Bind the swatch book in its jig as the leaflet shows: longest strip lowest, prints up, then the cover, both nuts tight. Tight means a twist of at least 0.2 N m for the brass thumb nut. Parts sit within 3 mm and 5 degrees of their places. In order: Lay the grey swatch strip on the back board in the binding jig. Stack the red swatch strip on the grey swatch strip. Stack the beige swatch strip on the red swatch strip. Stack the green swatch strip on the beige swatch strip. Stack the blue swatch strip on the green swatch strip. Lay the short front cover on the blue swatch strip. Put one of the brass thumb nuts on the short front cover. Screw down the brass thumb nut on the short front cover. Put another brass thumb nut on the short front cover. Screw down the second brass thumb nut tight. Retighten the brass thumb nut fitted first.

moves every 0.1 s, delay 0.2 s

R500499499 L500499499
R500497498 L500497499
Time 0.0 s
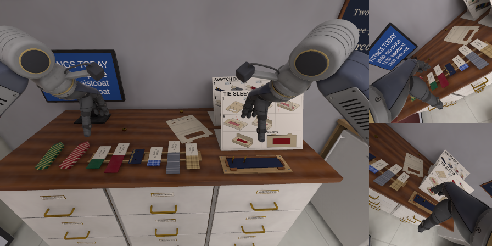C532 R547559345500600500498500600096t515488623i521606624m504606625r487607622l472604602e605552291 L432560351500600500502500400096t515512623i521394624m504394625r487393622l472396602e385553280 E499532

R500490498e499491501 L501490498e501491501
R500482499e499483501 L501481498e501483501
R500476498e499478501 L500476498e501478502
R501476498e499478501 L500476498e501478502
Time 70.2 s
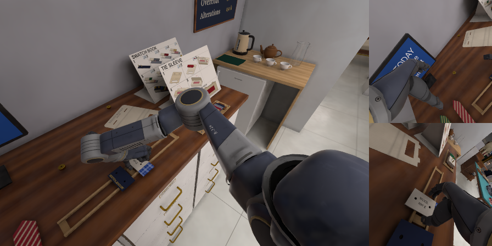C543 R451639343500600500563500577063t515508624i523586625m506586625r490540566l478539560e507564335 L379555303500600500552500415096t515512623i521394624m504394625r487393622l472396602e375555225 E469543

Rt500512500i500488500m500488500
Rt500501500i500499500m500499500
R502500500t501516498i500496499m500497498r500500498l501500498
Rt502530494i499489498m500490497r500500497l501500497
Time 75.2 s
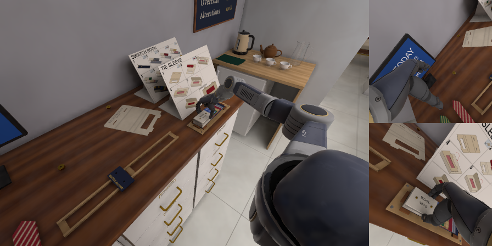C543 R525633412500600500423500564052t516514624i523580625m506580625r489543556l478542550e580571327 L379555303500600500552500415096t515512623i521394624m504394625r487393622l472396602e374555225 E469543

hold
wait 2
R501502499t501519497i499490499m500491498
Rt500501500i500500501m500499500
Rt500499500i500501500m500501500
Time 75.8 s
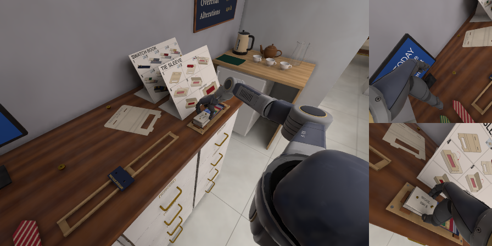C543 R525634412500600500423500564052t516513624i523580625m507580625r489543556l478542550e580572328 L379555304500600500552500415096t515512623i521394624m504394625r487393622l472396602e374555226 E469543

Rt500498500i500503500m500503500
Rt500497500i500503500m500504500
Rt500494500i500505500m500505500r500499502l500499501
Rt500497500i500502500m500502500r501497503l501497503
Rt499500500i500499500m500499500r500499505l501499504
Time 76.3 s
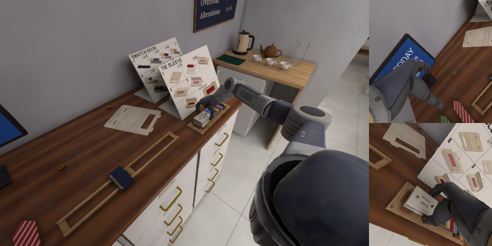C543 R525634412500600500423500564059t516510624i523583625m507584625r489543556l478542550e580572327 L379555304500600500552500415096t515512623i521394624m504394625r487393622l472396602e374555225 E469543

R499496498t500501500i500499500m500499500r500499504l501499506
R499493498
R498488496500501500500r500500502l500499504
R494482493500503500500r500500502
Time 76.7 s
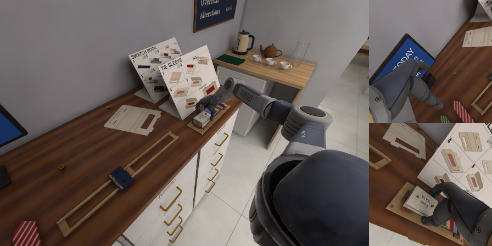C543 R525634412500600500423500564063t515508624i523585626m507585625r490541561l478540555e580572327 L379555303500600500552500415096t515512623i521394624m504394625r487393622l472396602e374555225 E469543

R487482486500507500500t500497500i500504500m500504500r500500502e507479498
R480488479500510499500r500500502l501500501
R474494473500513500500r500500502
R468497469500516500500r500500502
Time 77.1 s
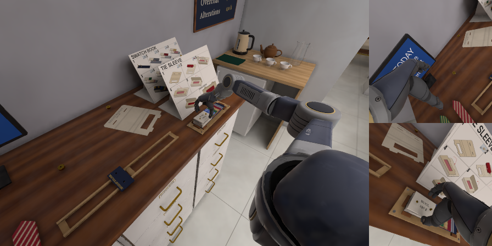C543 R522628409500600500427500568064t515507624i523586626m507586625r490541563l478539559e583566326 L379555303500600500552500415096t515512623i521394624m504394625r487393622l472396602e374555225 E469543

R465499466500518500500
R464500465500518501500
R464500464499518501500
R462499462499520500500
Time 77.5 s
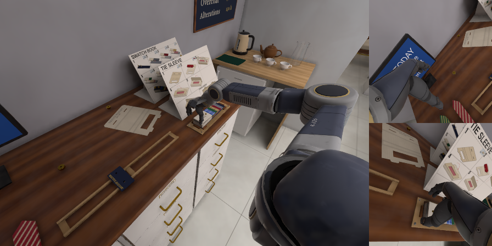C543 R509627396501600500444500583069t515505624i523589626m507589625r490541566l479539559e583554327 L379555303500600500552500415096t515512623i521394624m504394625r487393622l472396602e374555225 E469543

R458499459500522500500
R455498457501524500500
R454499456500524500500e445509524
R454500456500524500500e436508521
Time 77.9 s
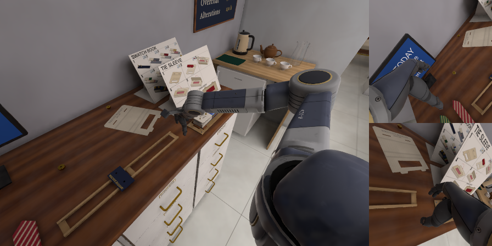C543 R492627380501600500470500595069t515505624i523589626m507589625r490541566l479539559e573550333 L379555304500600500552500415096t515512623i521394624m504394625r487393622l472396602e374555225 E469543

R454500455500524500500e430510516
R454500454499524500500e425512508
R454500455499524500500e423514500
R455500455499523500500e425517492
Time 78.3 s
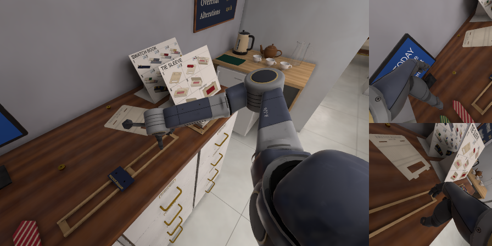C543 R472627361500600501505499600069t515505624i523589626m507589625r490541566l479539559e547554341 L379556303500600500552500415096t515512623i521394624m504394625r487393622l472396602e374556225 E469543

R456500456500523500500e428512484
R460501459500521500500e433504478
R465499464500518500500e442496475
R472502471500515500500e456498477
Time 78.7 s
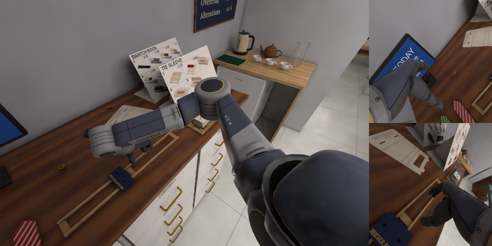C543 R453627341500600500540500592069t515505624i523589626m507589625r490541566l479539559e515559338 L379555303500600500552500415096t515512623i521394624m504394625r487393622l472396602e375555225 E469543

R479507478500511500500
R487510485499507500500
R494509492499504501500
R498506497500502501500
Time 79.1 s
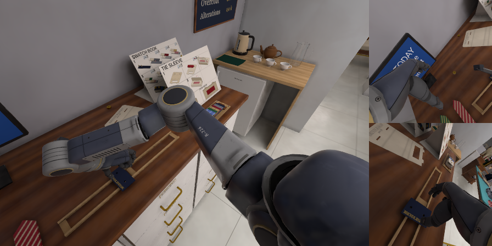C543 R439628328501600501560499580069t515505624i523589626m507589625r490541566l479539559e495560328 L379555303500600500552500415096t515512623i521394624m504394625r487393622l472396602e375555226 E469543

hold
hold
R502500499t500501500m500499500
R503502499t500503500i500499500
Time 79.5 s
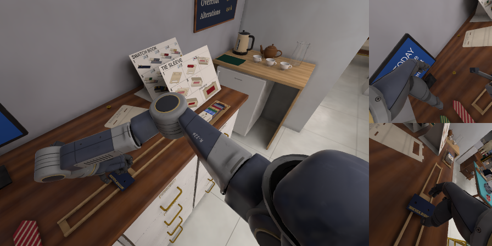C543 R437631326500600500564500577069t515505624i523589626m507589625r490541566l479539559e491562326 L380555304500600500552500415096t515512623i521394624m504394625r487393622l472396602e375555225 E469543

R504505499t500510500i500496500m500495500r500500499l500500499
R503510500t500503500i500499500m500498500r500499500l500499500
R502514500t500509500i500495500m500494500r500500499l500500499
R502516500t500496500i501500500m500501500r500500501l500500501
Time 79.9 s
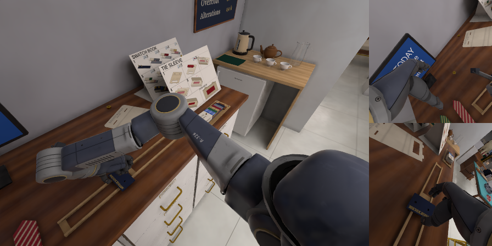C543 R437632326500600500563500577064t515508624i523587625m507587625r490541566l479539559e492563326 L379555303500600500552500415096t515512623i521394624m504394625r487393622l472396602e375555226 E469543

R502516499
R501511499i500502500
R501506499t500504500i500496500m500495500
R502503500t500512500i500488500m500488500
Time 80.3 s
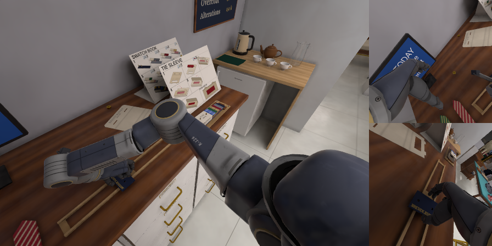C543 R438639326500600500563500577061t515510625i524586626m507585625r490540566l478539560e492567325 L379555303500600500552500415096t515512623i521394624m504394625r487393622l472396602e375555225 E469543

Rm500488500
Rt500506500i499498500m500497500l500500499
Rt502521497i498493499m499492498r500500497l501500497
Rt503535492i498486498m499486496
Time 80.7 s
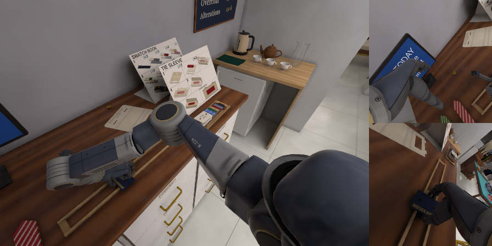C543 R438641326500600501563499577054t515512625i525581626m507582626r490540566l478539560e491568325 L379555303500600500552500415096t515512623i521394624m504394625r487393622l472396602e374555225 E469543

R501500498t503536490i499483497m499483495r500500497l501501497
R501496498t503537489i499479496m499479494r500500497l501500497e499495500
R502491500499499500500i498478496l501500498
R506482505500497500500m500480495r500500497l500500498
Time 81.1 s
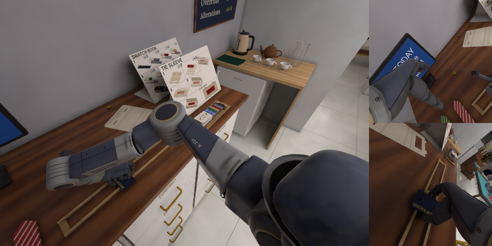C543 R438641326500600501563499577052t515515624i524582626m506582625r490540563l479539557e491568325 L379555303500600500552500415096t515512623i521394624m504394625r487393622l472396602e375555225 E469543

R511475510500495501500r500500497l500500498
R517472516500492501500
R523473523500489500500t503538489r500501497l500501498e530477519 Le500500500
R530479531500485500500e539478521
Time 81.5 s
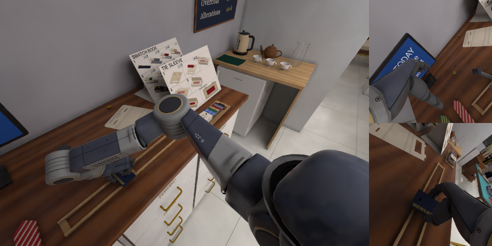C543 R440634328500600500560500580052t515514624i523581625m506581625r490540560l479539554e495563328 L379555303500600500552500415096t515512623i521394624m504394625r487393622l472396602e375555226 E469543

R536486537500482500500e552480522
R541493542500480500500e559483519
R543498545500478499500t502537489i499480496r500501499l500501499e564486514
R544499545500477500500e569489508
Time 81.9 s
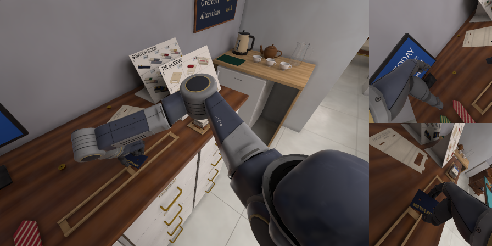C543 R451625341500600500541500591052t515514624i523581625m507581625r490541557l479540552e513554337 L379555303500600500552500415096t515512623i521394624m504394625r487393622l472396602e375555225 E469543

R544500545500477500500e569489501
R544499545500478500500t503537490i498481497m499481495r499502499e566490494
R543499545500478500500e563493489
R543499545500477501500e557497485
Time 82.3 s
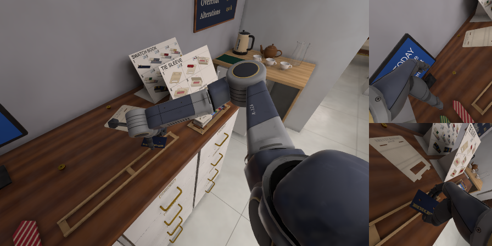C543 R469625361500600500508500600052t514514624i524580625m507581625r490542556l478541551e542548341 L379555303500600500552500415096t515512623i521394624m504394625r487393622l472396602e374555225 E469543

R543499545500477501500e550501483
R542500545500478500500t504536490i499482497m499482495e539503484
R541500544500478500500e527502487
R538499540501480501500e521508490
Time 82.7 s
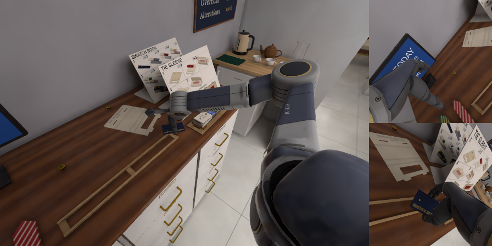C543 R488625382500600499474501596052t514514624i523581625m506581625r490543556l478541551e567546335 L379555303500600500552500415096t515512623i521394624m504394625r487393622l472396602e374555225 E469543

R534498537501482501500e517520493
R532498535501482500500e511533497
R533499536501482500500e503536501
R532500533501483500500e494531504
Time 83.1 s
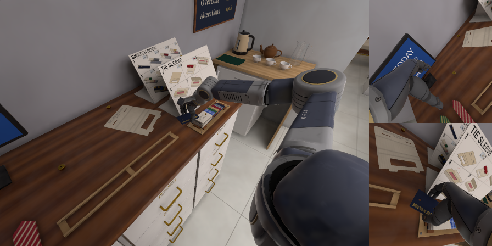C543 R504625400500600499446501584052t515514624i524581625m506581625r490543556l478541551e577550330 L379555303500600500552500415096t515512623i521394624m504394625r487393622l472396602e374555225 E469543

R526500527501485500500
R519499519501488500500
R512499511501492499500
R507499505501496499500
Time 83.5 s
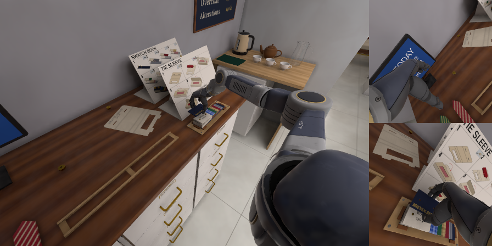C543 R517625415500600500428500569052t515514624i524581625m506581625r490543556l478541551e576564331 L379555303500600500552500415096t515512623i521394624m504394625r487393622l472396602e374555225 E469543

R503499501
hold
R500498499500500500500
R500499499
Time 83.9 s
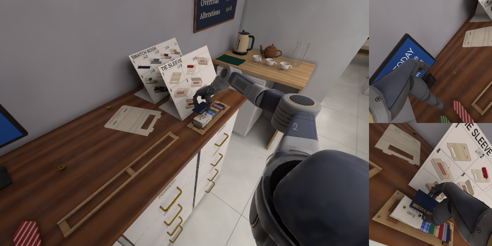C543 R521625418500600500423500563052t515514624i524581625m506581625r490543556l478541551e573567332 L379556303500600500552500415096t515512623i521394624m504394625r487393622l472396602e374555225 E469543

hold
hold
hold
R500499497
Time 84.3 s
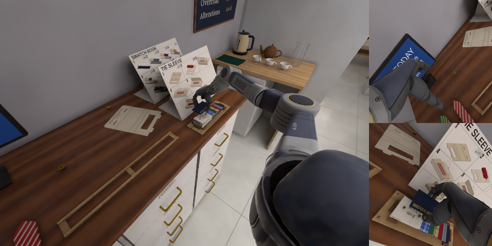C543 R521625419500600500422500563052t515514624i524581625m506581625r490543556l478541551e573567333 L379556303500600500552500415096t515512623i521394624m504394625r487393622l472396602e374555225 E469543

R499498497
hold
hold
hold
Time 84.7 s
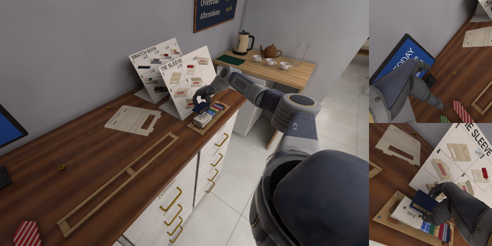C543 R521625418500600500423500563052t515514624i524581625m506581625r490543556l478541551e573567332 L379556303500600500552500415096t515512623i521394624m504394625r487393622l472396602e374555225 E469543

R501500496
R502501492
R503503487
R504505483
R505506482
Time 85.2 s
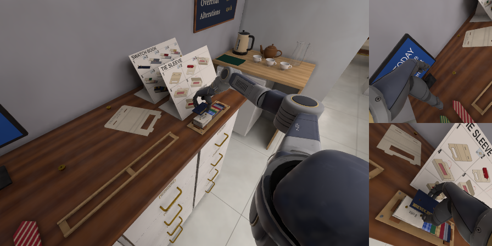C543 R521626416500600500422500563052t515514624i524581625m506581625r490543556l478541551e575567332 L379556303500600500552500415096t515512623i521394624m504394625r487393622l472396602e374555225 E469543

R504506484e511500493
R502505488e506499497
R501504493
R500503497
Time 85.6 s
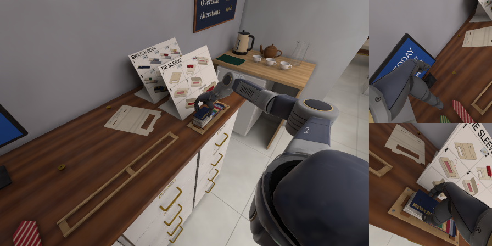C543 R523628410500600500422500563052t515514624i524581625m506581625r490543556l478541551e581567328 L379555303500600500552500415096t515512623i521394624m504394625r487393622l472396602e374555225 E469543

R501505498
R501506499
R500507499
R500506498
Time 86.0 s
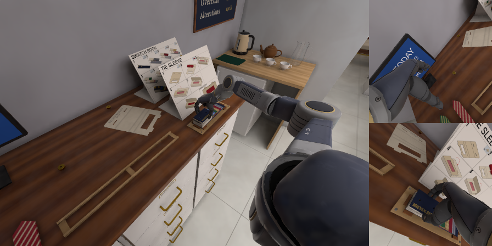C543 R523630409500600500422500563052t515514624i524581625m506581625r490543556l478541551e582568327 L379555303500600500552500415096t515512623i521394624m504394625r487393622l472396602e374555225 E469543

R500504498
hold
Rt502536490m500482496
hold
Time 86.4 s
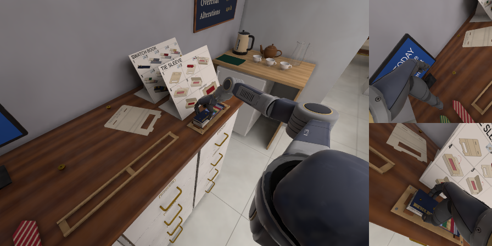C543 R523632409500600500423500563052t515514624i524581625m506581625r490543556l478541551e582569327 L379555304500600500552500415096t515512623i521394624m504394625r487393622l472396602e374555225 E469543

hold
Rt501519497i499491499m500491498
Rt501500500i500499500m499500500
Rt500498500i500501500m500501500
Rt500498500i500503500m500502500
Rt500498500i500504500m500504500
Rt500493500i500506500m500506500r500499502l500499502
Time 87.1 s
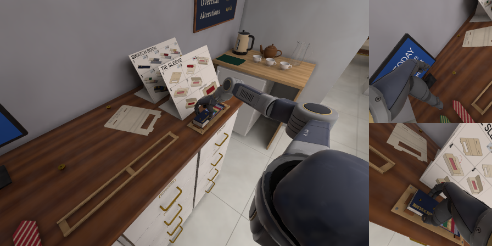C543 R523633409500600500423500563056t515511624i524582625m506582625r490543556l478541551e582569327 L379555304500600500552500415096t515512623i521394624m504394625r487393622l472396602e374555225 E469543

Rt500495500i500503500m500504500r501496503l501497503
Rt500498500i500499500m501500500r500499505l501498505
Rt500502500i500498500m500498500r500499503
Rr500501505
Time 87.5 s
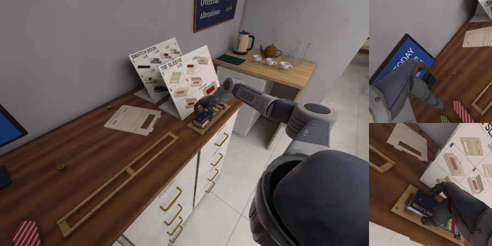C543 R523633409500600500422500563067t515506624i524587625m506588625r490541558l478540553e582569327 L379555303500600500552500415096t515512623i521394624m504394625r487393622l472396602e374555225 E469543

Rl500500502
hold
Rr500500502l500500502
hold
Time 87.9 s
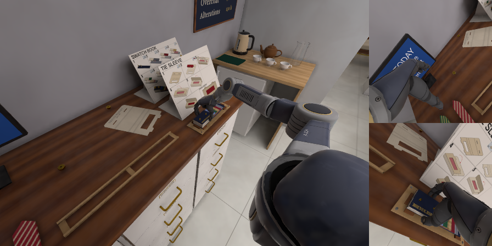C543 R523633409500600500422500563063t515508624i524585625m506586625r490541563l479539557e582569327 L379555303500600500552500415096t515512623i521394624m504394625r487393622l472396602e374555225 E469543

Rl501500502e498511499
Rr500499501e496520499
Re495521499
Re495517499
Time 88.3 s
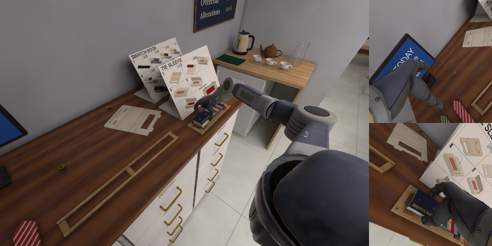C543 R523633409500600500422500563063t515508624i524585625m506586625r490541565l479539559e582571326 L379555303500600500552500415096t515512623i521394624m504394625r487393622l472396602e374555225 E469543

hold
hold
hold
Re495509501
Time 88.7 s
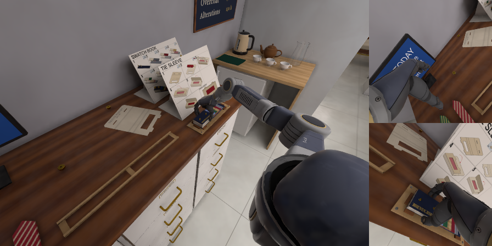C543 R523633409500600500423500563063t515508624i524585625m506586625r490540566l479539560e581578325 L379555303500600500552500415096t515512623i521394624m504394625r487393622l472396602e374555225 E469543

Re492518500
Re489523499
Re487524499
Re485524499
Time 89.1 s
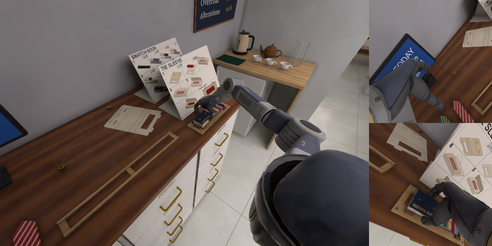C543 R523633409500600500423500563063t515508624i524585625m506586625r490540566l479539560e580582325 L379555303500600500552500415096t515512623i521394624m504394625r487393622l472396602e374555225 E469543

Re484522499
Re482520500
R500499499e480519500
Re479517501
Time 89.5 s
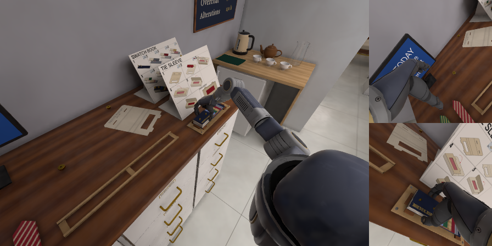C543 R523633409500600500423500563063t515508624i524585625m506586625r490540566l479539560e574592323 L379555303500600500552500415096t515512623i521394624m504394625r487393622l472396602e374555225 E469543

Re479515501
Re478514501
Re478512501
Re477510502
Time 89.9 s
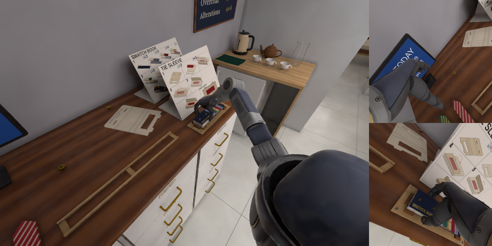C543 R523633409500600500423500563063t515508624i524585625m506586625r490540566l479539560e566601323 L379555303500600500552500415096t515512623i521394624m504394625r487393622l472396602e374555225 E469543

Re476509502
Re476507502
Re477505503
Re477504503
